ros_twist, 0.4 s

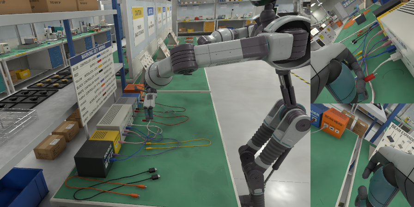R 495 -494 187, 0 0 -100, 99 -17 0, 10, tips 24 37 133, 26 80 136, 8 54 93. L 726 145 54, 0 18 -98, 17 -97 -18, 0, tips 24 -43 134, 28 -62 136, 9 -55 83. Base. Camera 493 1275 675, 15 -90 -40, -99 -14 -5

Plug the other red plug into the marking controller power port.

right_twist: {linear: {x: 0.000, y: 0.000, z: 0.000}, angular: {x: 0.00, y: 0.00, z: 0.00}}
right_gripper: {position: 0.010}
right_thumb: {thumb_x: 0.000, thumb_y: 0.000, thumb_z: 0.000}
right_index: {index_x: 0.000, index_y: 0.000, index_z: 0.000}
right_middle: {middle_x: 0.000, middle_y: 0.000, middle_z: 0.000}
left_twist: {linear: {x: 0.073, y: 0.009, z: -0.007}, angular: {x: -0.01, y: 0.09, z: -0.19}}
left_gripper: {position: 0.000}
left_thumb: {thumb_x: 0.000, thumb_y: 0.000, thumb_z: 0.000}
left_index: {index_x: 0.000, index_y: 0.000, index_z: 0.000}
left_middle: {middle_x: 0.000, middle_y: 0.000, middle_z: 0.000}
cmd_vel: {linear: {x: 0.000, y: 0.000}, angular: {z: 0.000}}
